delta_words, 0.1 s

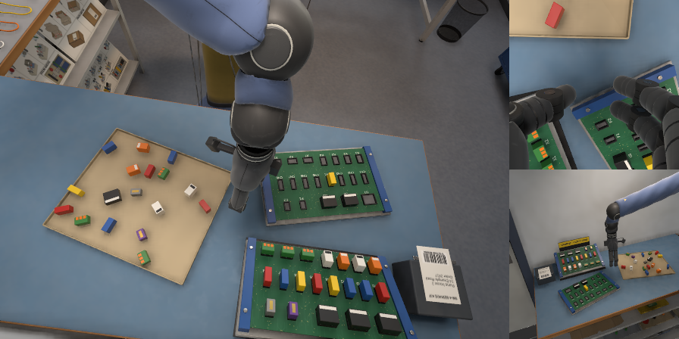R 34 539 219, 1 100 5, 39 -5 92, 39, tips 0 -32 177, 15 30 178, -15 30 178. Camera 657, 8 90 43, 100 -9 0

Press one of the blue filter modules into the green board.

R left 48 near 12 cw 2 tipleft 1 close 1t500500500i500500500m500500500
